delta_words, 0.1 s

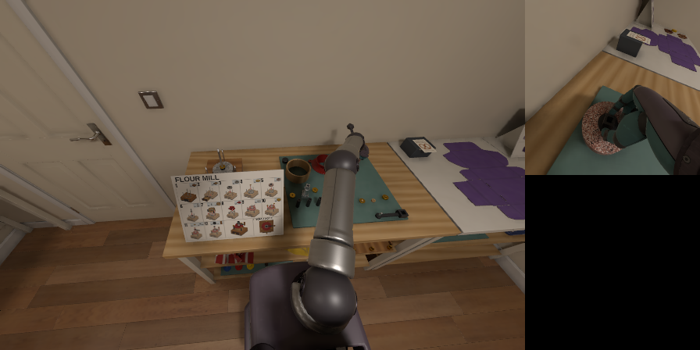R 533 705 758, -4 93 37, 99 0 12, 16, tips 15 25 125, 15 67 126, 6 43 74, -10 40 66, -21 39 59. Base. Camera 758, 0 76 65, 100 0 0

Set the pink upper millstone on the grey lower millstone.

R right 0 close 7t499505500i500494500m500500500r500500500l500500500 B500500500
